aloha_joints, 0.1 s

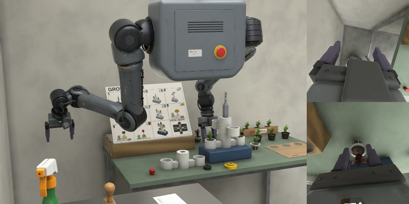R joints 77 32 -123 70 -58 10 -49, 463 -296 51, -21 0 -98, 0 -100 0, 47. L joints 15 -11 39 104 56 -88 -95, 447 461 151, 43 0 -90, 0 -100 0, 94. Torso joints 559. Base. Camera -1333 606 624, 93 -31 -18, -32 -95 -2
[0.262, -0.188, 0.673, 1.814, 0.969, -1.534, -1.662, 1.00, 1.343, 0.555, -2.144, 1.219, -1.012, 0.176, -0.850, 0.50, 0.559, 0.000, 0.000, 0.000]

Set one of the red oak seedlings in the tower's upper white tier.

[0.262, -0.188, 0.673, 1.814, 0.969, -1.534, -1.662, 1.00, 1.436, 0.618, -2.116, 1.345, -1.090, 0.167, -0.819, 0.49, 0.559, 0.000, 0.000, 0.000]
